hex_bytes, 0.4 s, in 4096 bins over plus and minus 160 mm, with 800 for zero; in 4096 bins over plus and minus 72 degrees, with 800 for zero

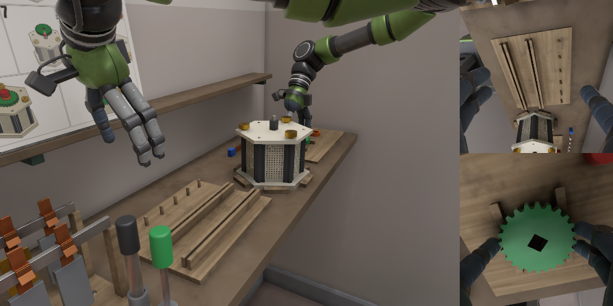R 190 313 927, 2 100 2, 64 -3 77, 81, tips 0 -49 145, 12 49 146, -12 49 147. L -150 148 432, 15 98 15, -72 0 69, 99, tips 0 59 146, 12 -58 147, -12 -57 147. Base. Camera 351, -1 36 93, 100 3 0

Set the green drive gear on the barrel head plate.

7FA80875E8008008007E08008627FF8007BF7FF8007BD7FE80080080080080080035B800800800800800800800800800800800800
